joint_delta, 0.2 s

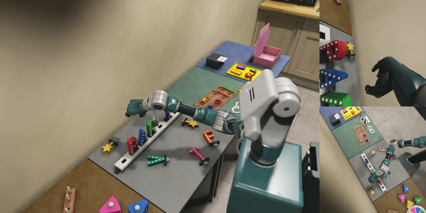R joints 29 44 -15 99 30 -65 -16, 639 -340 172, 33 -42 -85, 89 44 13, 29, tips 15 16 124, 15 78 125, 6 44 74, -10 41 66, -22 39 59. Torso joints 680. Base. Camera 125 501 1045, 31 -70 -64, -93 -38 -4

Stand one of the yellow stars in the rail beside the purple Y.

R558401450425372472579501t500500500i500500500m500500500r500500499l500500500 B500500500
